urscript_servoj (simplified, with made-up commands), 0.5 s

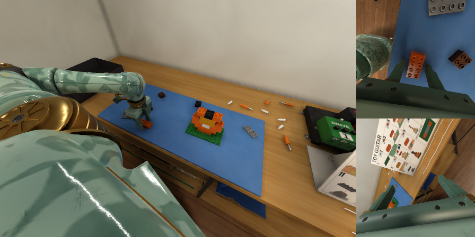R joints 78 117 -38 137 -89 70 -137, 385 -378 298, 64 19 -74, -36 -78 -51, 110. L joints 109 108 -113 137 105 -96 -5, 288 426 28, 1 0 -100, 90 43 1, 51. Torso joints 234. Base. Head 47 49. Camera 164 57 465, 44 48 -76, 74 -68 0
right: servoj([1.3527, 2.0482, -0.6667, 2.3991, -1.5448, 1.2175, -2.3853])
right: rq_move(0)
left: servoj([1.9009, 1.8811, -1.9720, 2.3974, 1.8254, -1.6697, -0.0786])
left: rq_move(138)
set_torso([0.234])
set_base([0.000, 0.000, 0.0000])
set_head([0.8262, 0.8555])

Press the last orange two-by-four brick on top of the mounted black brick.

right: servoj([1.3527, 2.0483, -0.6678, 2.3985, -1.5447, 1.2170, -2.3860])
left: servoj([1.8977, 1.8729, -1.9371, 2.4069, 1.8623, -1.6997, -0.0538])
left: rq_move(207)
